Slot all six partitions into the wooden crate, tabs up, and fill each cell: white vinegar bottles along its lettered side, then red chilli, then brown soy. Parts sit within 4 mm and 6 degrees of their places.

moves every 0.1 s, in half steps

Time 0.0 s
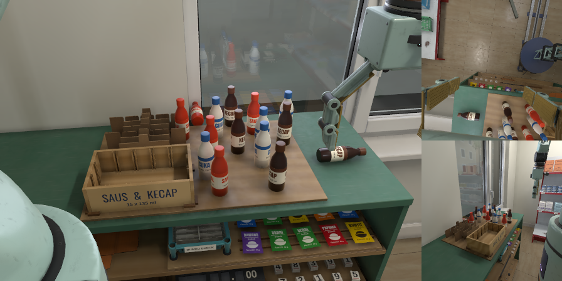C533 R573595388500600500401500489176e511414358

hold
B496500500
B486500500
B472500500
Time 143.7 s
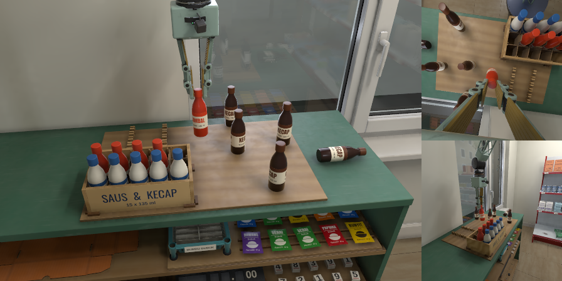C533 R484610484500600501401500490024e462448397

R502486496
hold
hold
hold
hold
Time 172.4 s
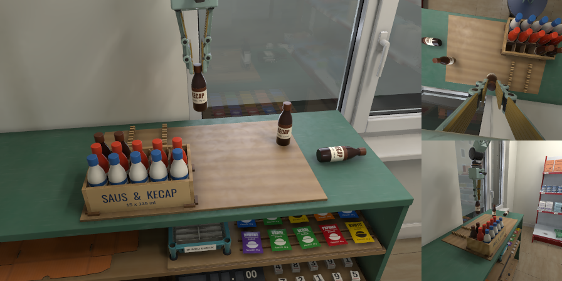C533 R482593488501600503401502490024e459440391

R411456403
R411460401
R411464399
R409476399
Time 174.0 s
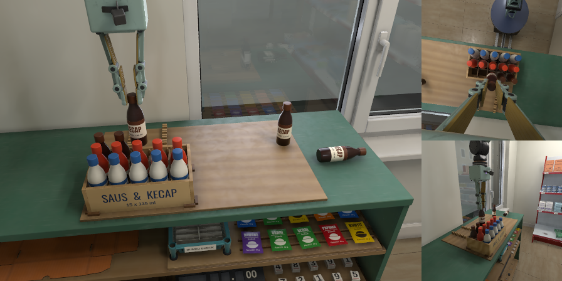C533 R445596447500600500401500489024e439419373

R500532500
R500546500
R500546498
R500550500
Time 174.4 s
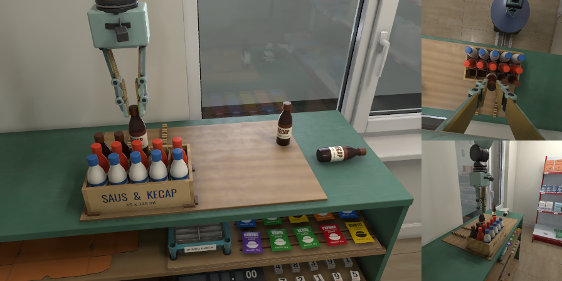C533 R445606447500600500401500489024e439424379

R500554500
R500560500
R500564500
R500558500
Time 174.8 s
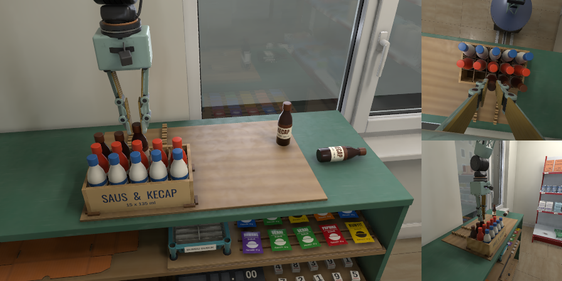C533 R445619447500600500401500489024e440432387

R500546500
R500524498
hold
hold
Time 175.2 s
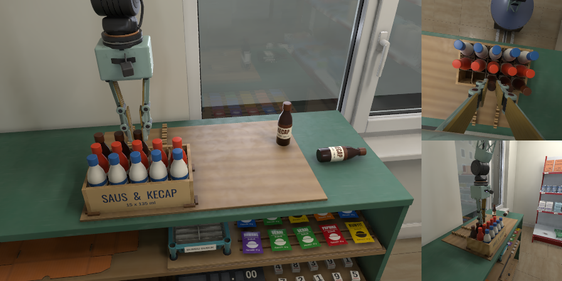C533 R445623447500600500401500489024e440435390

hold
R500500500
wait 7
R500500500500500500510
R500500500500500500508
hold
hold
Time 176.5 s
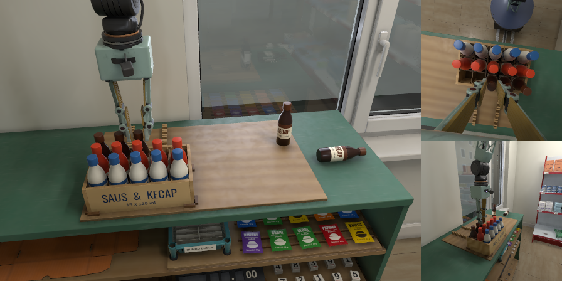C533 R445623447500600500401500489032e440435390

R500494500
R500478500
R502456502
R515432506
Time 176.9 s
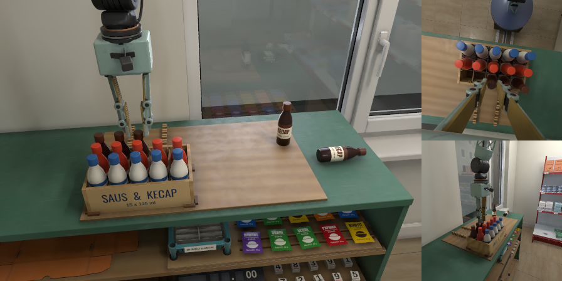C533 R445618447500600501401500489032e440432387

R533424513498500500510
R569438527
R601462542
R624482549
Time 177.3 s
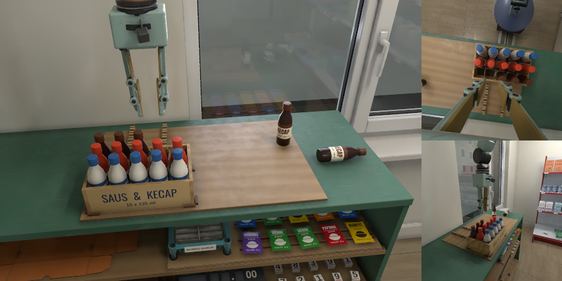C533 R458605453500600500401500489042e447427381

R628490551
R630494551
R630494549
R630494551
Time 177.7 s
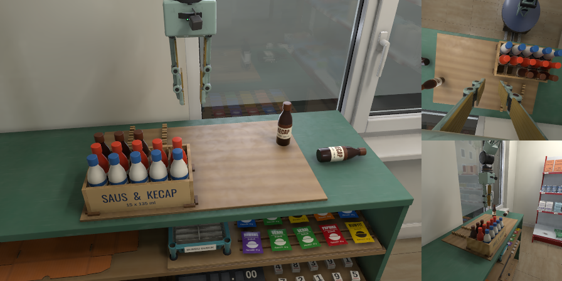C533 R485603463498600499401498489042e463434385

R632494551
R632496551
R630496551
R630500551
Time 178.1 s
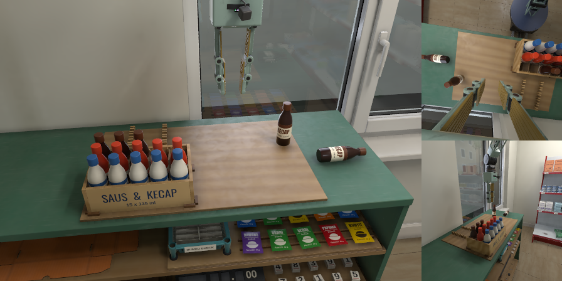C533 R512601473498600498401498489042e478444388

R630506551
R630514551
R626524549
R613544542
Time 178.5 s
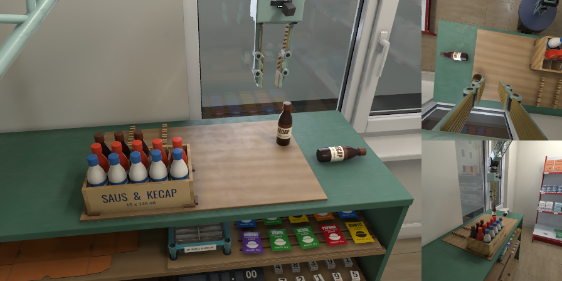C533 R539603484498600498401498489042e493460394

R590558535
R555560522
R523550510
R506530501
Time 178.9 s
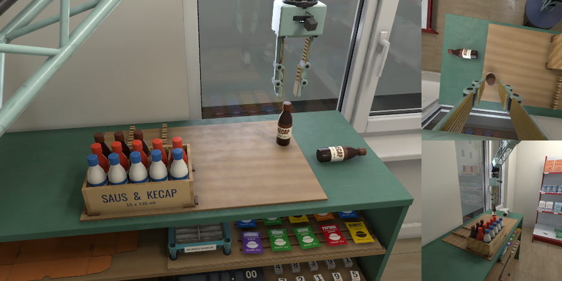C533 R551614488498600498401498489042e502474399

R502516500
hold
hold
hold
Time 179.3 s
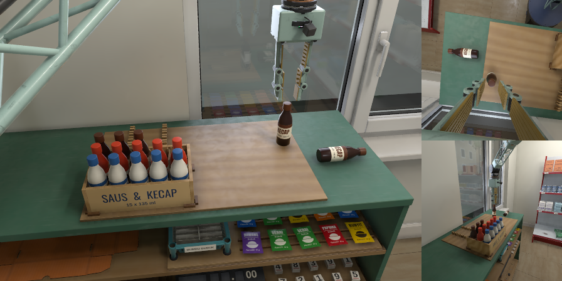C533 R552616488500600500401500489042e501474399

R500504500
R498520500
R498536500
R500544500
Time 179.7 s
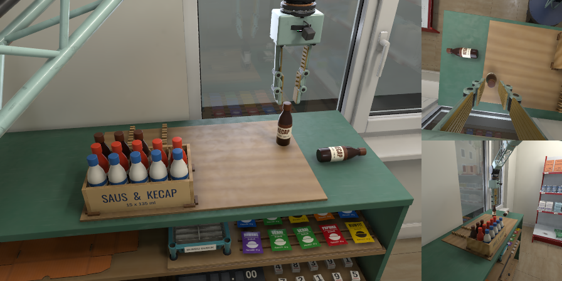C533 R551620488500600500401500489042e502476399

R500538500502500500460
R500522500502500500460
R500506500502500500460
R500500500500500500466
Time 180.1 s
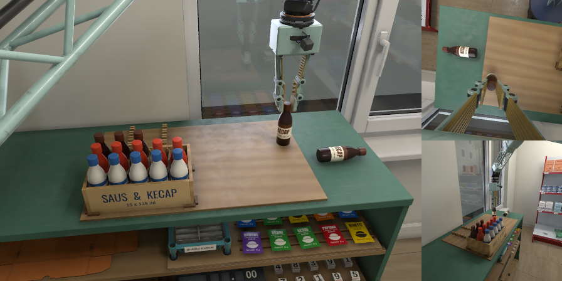C533 R551625488500600500401500489024e502478400

hold
hold
R500496500
R500476500
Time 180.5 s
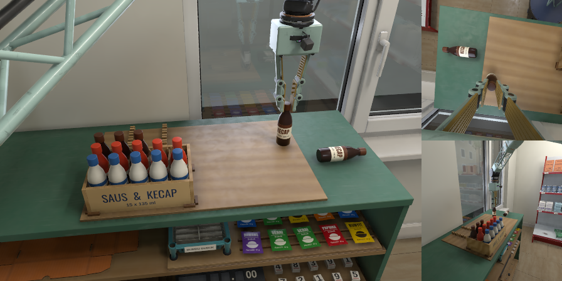C533 R551625488500600500401500489024e502479400

R496450498
R473420489
R445406476
R414408463
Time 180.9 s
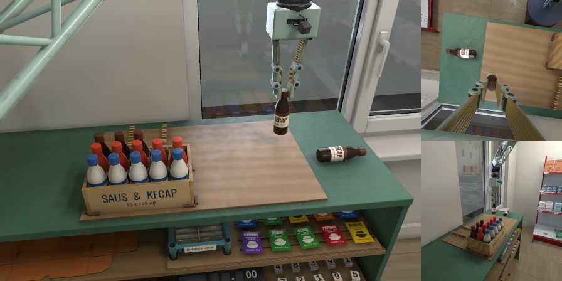C533 R546611486500600501401500490024e498466396

R393422455498500500500
R382440448
R378448446
R376456447
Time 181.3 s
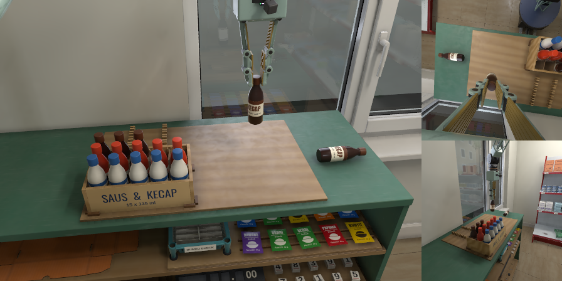C533 R522597476502600503401502490024e482443386

R374460447
R372462445
R372464445
R374470445
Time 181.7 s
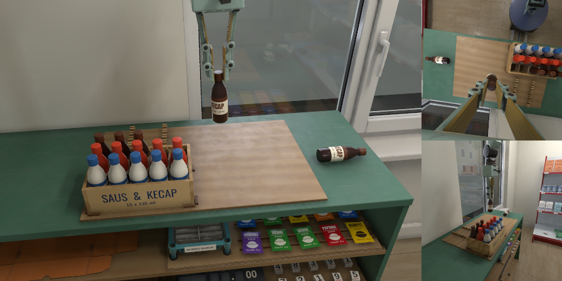C533 R496589465502600503401502490024e466428377

R372476445
R370490445
R374504445
R395534455
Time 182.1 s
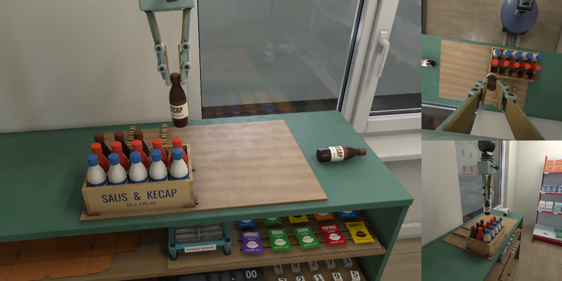C533 R469587453502600502401502490024e451418370

R420556466
R454564483
R481554492
R496534498
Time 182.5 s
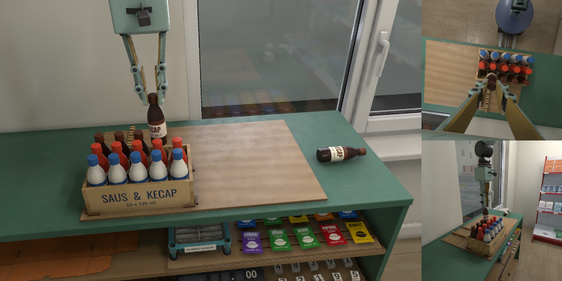C533 R458598449501600500401501490024e446422375

R500516502
R500502500
hold
hold
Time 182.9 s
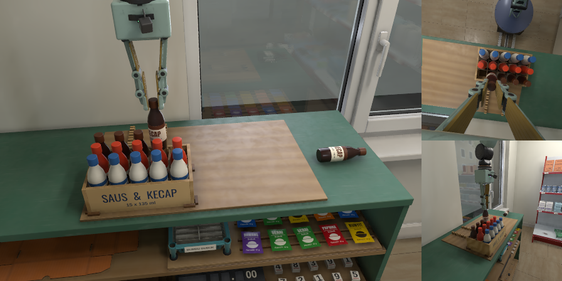C533 R458600449500600500401500490024e447423376

R502516500
R502534500
R502550500
R500552500
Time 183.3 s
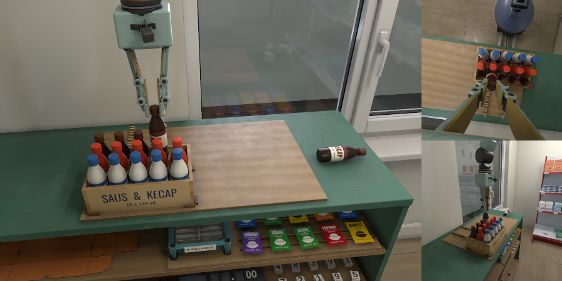C533 R458606449500600500401500490024e447426380

R500562500
R500568500
R500562500
R500546500
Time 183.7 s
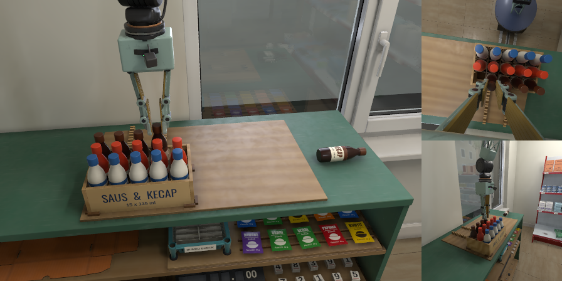C533 R458620449500600500401500489024e449434388

R500524500
hold
hold
R500502498
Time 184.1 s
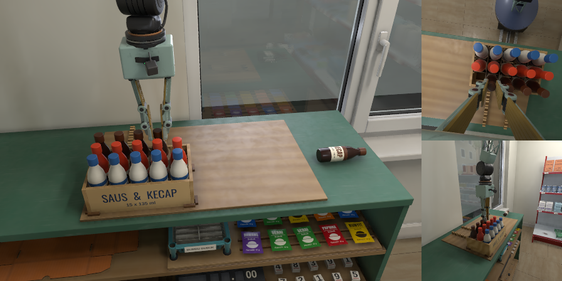C533 R458623449500600501401500490024e449436390

R500504500498500500510
R500504500498500500508
hold
R500502498
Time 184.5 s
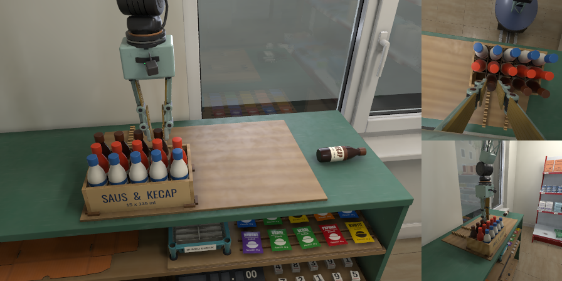C533 R458624449500600500401500490032e449437390

R500496500
R500478500
R502456500
R510434501500504500500
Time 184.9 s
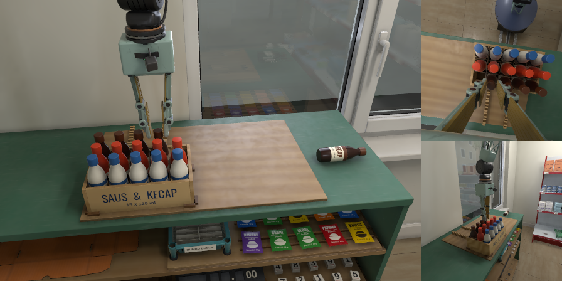C533 R458619449500600500401500489032e449434388

R527430505500508500515
R563450509500518500500
R598478514500528500500
R623504519498536500500
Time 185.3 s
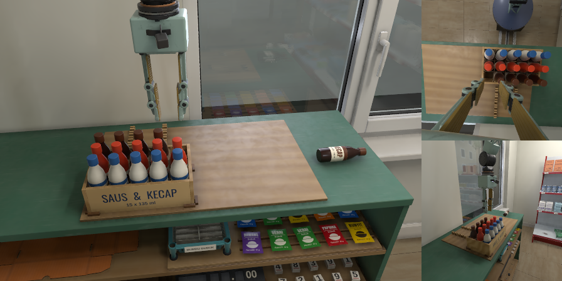C533 R470608450500600501400500502047e455429381

R631516520498540500500
R635522520500540498500
R635522520502538498500
R633522518502538498500
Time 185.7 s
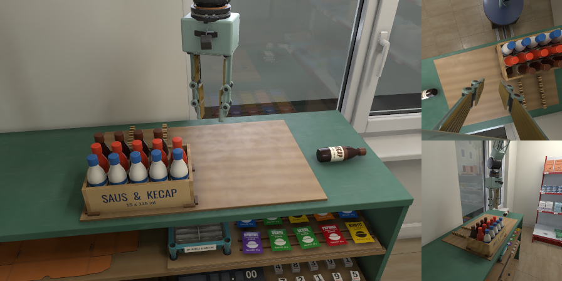C533 R498612454498600499405499530047e472437384

R635522520502540496500
R635522520502540496500
R633522520502538496500
R635522520502538496500
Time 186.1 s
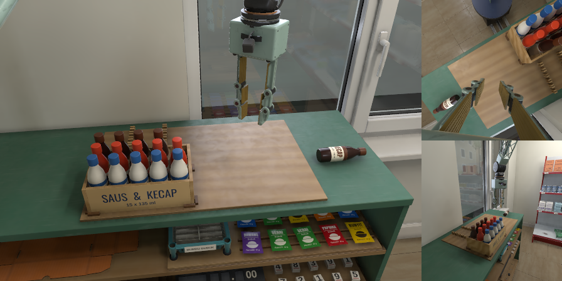C533 R526616458498600499417499556047e489447386

R635522520501540494500
R635522520501540494500
R633522520502540496500
R635524520504538496500
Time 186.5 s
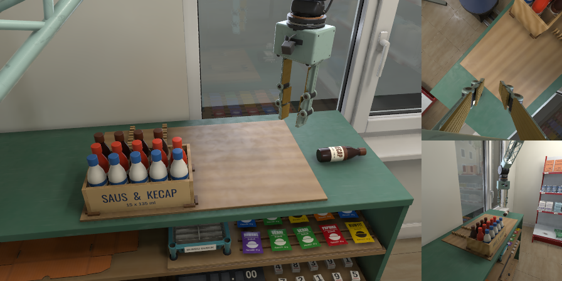C533 R553620462498600499437500577047e506460387

R635526520503538494500
R633528520503538494500
R633530520504538496500
R633538520504538496500
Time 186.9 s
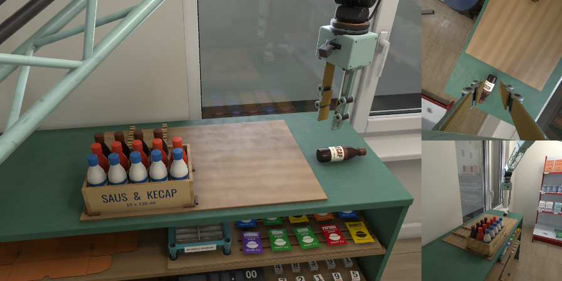C533 R581625466498600499461500592047e521478388

R629544519502538496500
R613558518501534494500
R594566516503528494500
R557562510503516494500
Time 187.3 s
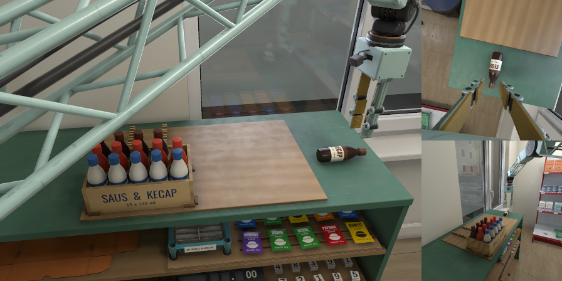C533 R605636469498600498484501599047e535505389

R527552505503506494500
R508532503
R504514504
R500504502
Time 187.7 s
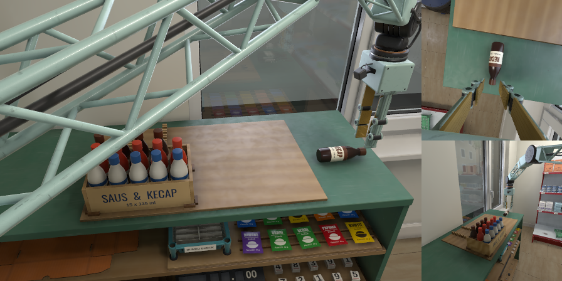C533 R608643470499600499487501599047e536512390

hold
hold
hold
R498522502
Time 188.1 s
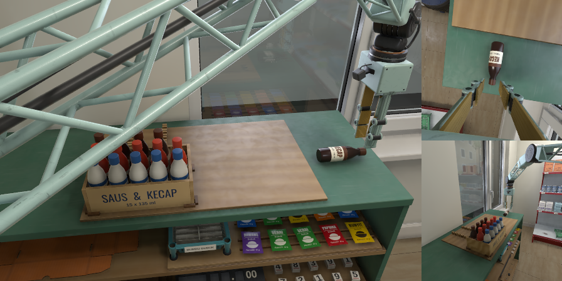C533 R608643470500600500487500599047e536511390

R496546504
R496562504
R498552502
R500530500502502500500
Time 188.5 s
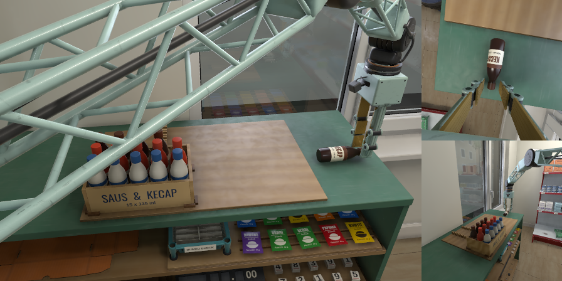C533 R608654470500600499487501599047e537519391

hold
hold
R500500500500498500473
hold
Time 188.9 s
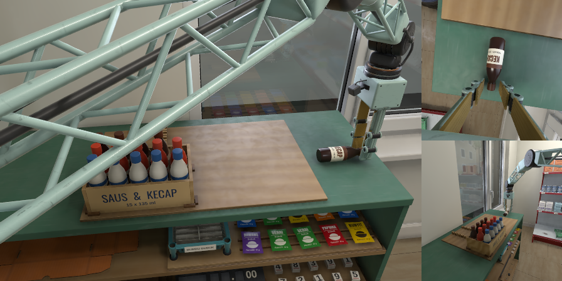C533 R608655470500600500487500599047e537519391

R500500500500500500500
hold
hold
hold
hold
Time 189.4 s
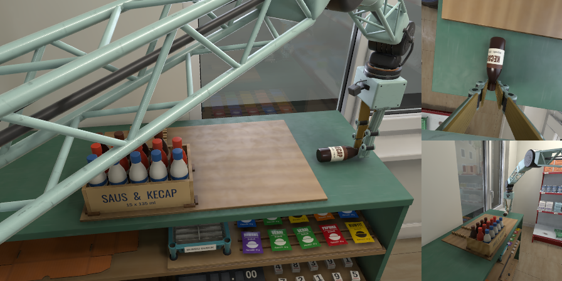C533 R608655470500600500487500599024e537519391

hold
R494480499
R486460497
R478436498
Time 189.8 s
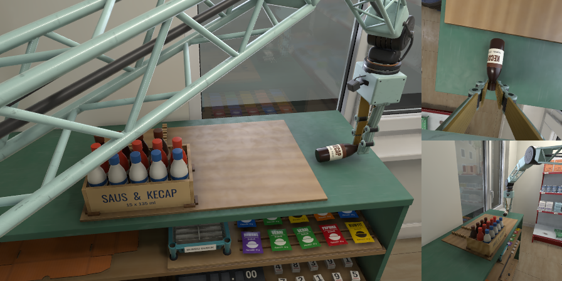C533 R606649470501600501487499599024e536514391

R472430497
R465430496
R459432494
R453438495
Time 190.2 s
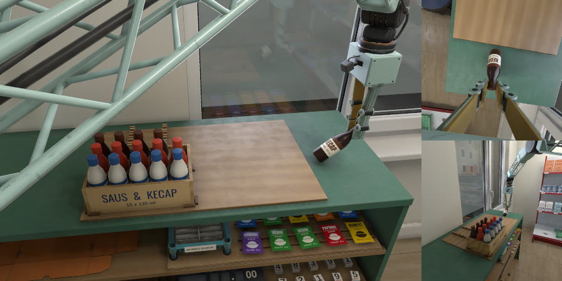C533 R598635469501600501487499599024e531497389

R449440493
R449442493
R449440493
R453436495
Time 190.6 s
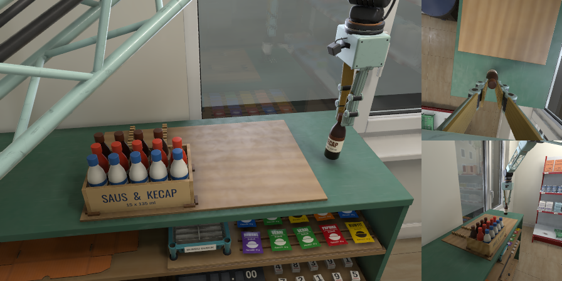C533 R588623468501600501487499599024e524481387

R461434494
R471440495
R479454496498500502490
R490470501
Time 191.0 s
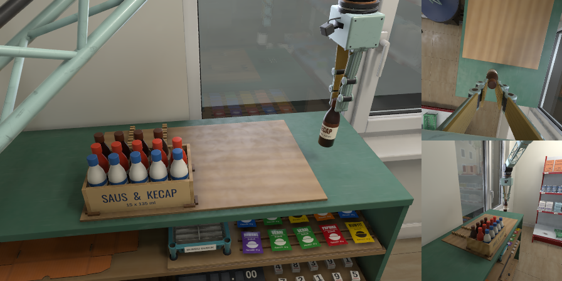C533 R582612467501600501487499599024e518470385

R496486500
hold
hold
hold
hold
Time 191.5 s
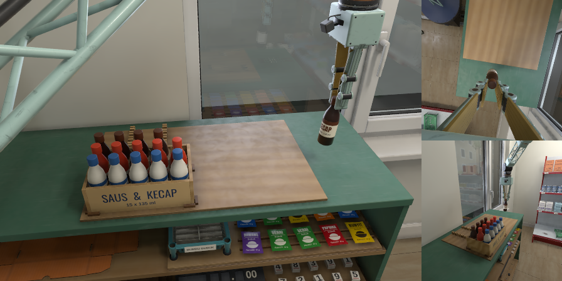C533 R582611467500600500487500599023e518470385

R477492496500492500500
R451484493500482500500
R416470489500468498500
R390462483500456498500
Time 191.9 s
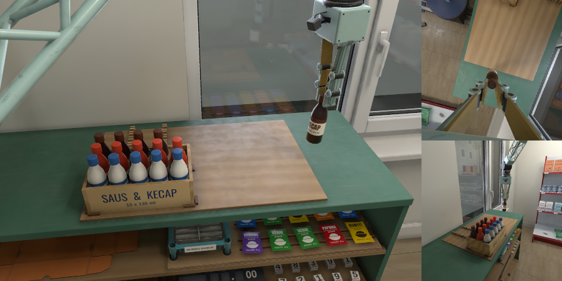C533 R569607466502600502470499595023e512461384

R373458481498450498500
R367456482498448500500
R365456482496446502500
R367456480496448502500
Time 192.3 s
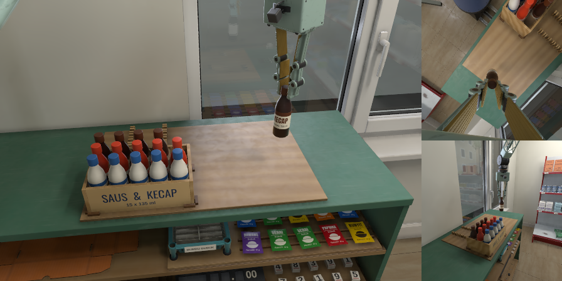C533 R541599462504600504436500577023e494442379

R367456480498448502500
R367458482498448502500
R365458480498446502500
R365460482498446502500
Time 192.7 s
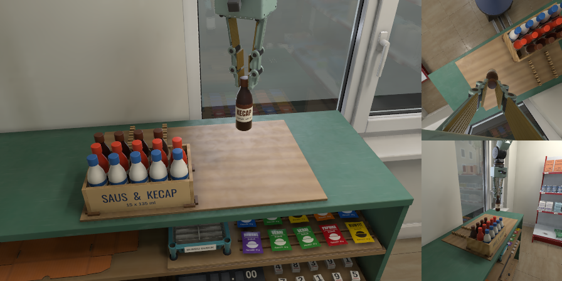C533 R513590458505600507412501547023e476428373

R365466482498446504500
R363474482498446504500
R363490482498446504500
R367508482498448504500
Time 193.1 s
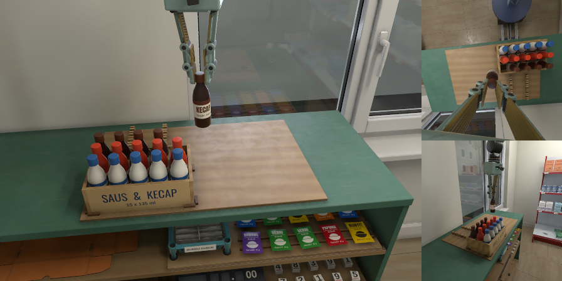C533 R484586454502600509400502509023e460418367

R392540487498456504500
R423564490498468504500
R461568496499484506500
R486554499
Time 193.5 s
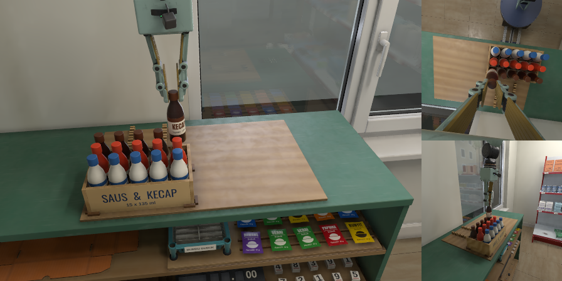C533 R470598452500600508401501490023e453421372

R500532500500500504500
R502516500
hold
hold
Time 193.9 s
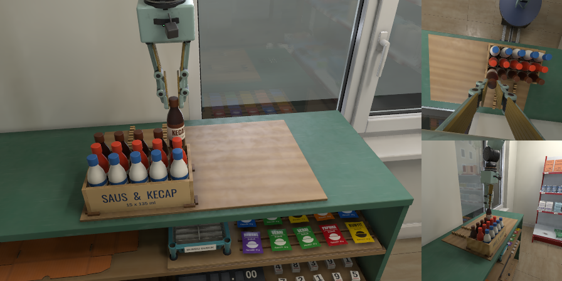C533 R470601452499600509401500490023e455423375

hold
hold
R500504502
R500508502498500500500
R500512502
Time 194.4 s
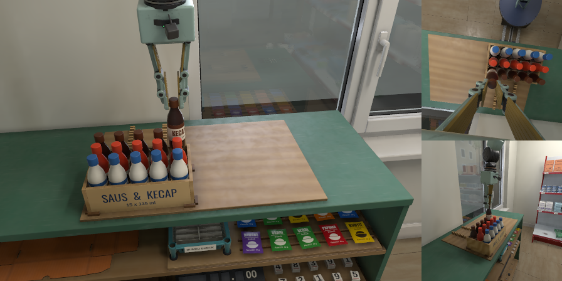C533 R470602452499600508401499490023e455424376

R500512500498500500500
R500510500498500498500
R500510500
R500510500
